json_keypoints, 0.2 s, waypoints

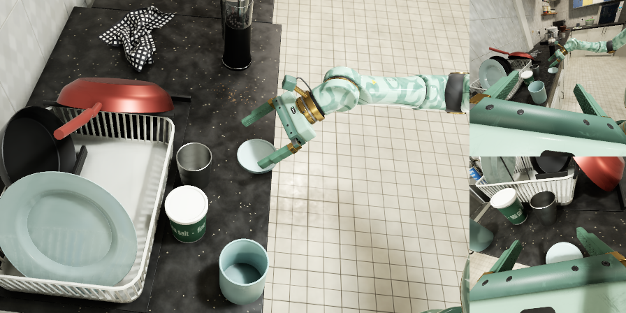R 557 -302 993, 78 31 -55, 37 -93 -1, 110. L 408 153 1191, 31 -93 -19, -90 -23 -37, 110. Camera 561 341 1806, 4 -59 -81, -99 -10 3
{"right": {"points": [464.4, -340.0, 1058.8, 533.6, -241.9, 993.9, 581.4, -362.6, 992.3]}, "left": {"points": [370.4, 264.4, 1214.1, 349.5, 138.1, 1167.0, 466.7, 167.8, 1214.6]}}

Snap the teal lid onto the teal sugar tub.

{"right": {"points": [443.9, -366.7, 1031.5, 514.7, -270.0, 966.3, 560.5, -391.5, 965.1]}, "left": {"points": [370.5, 264.5, 1214.1, 349.8, 138.1, 1167.0, 467.0, 167.9, 1214.7]}}
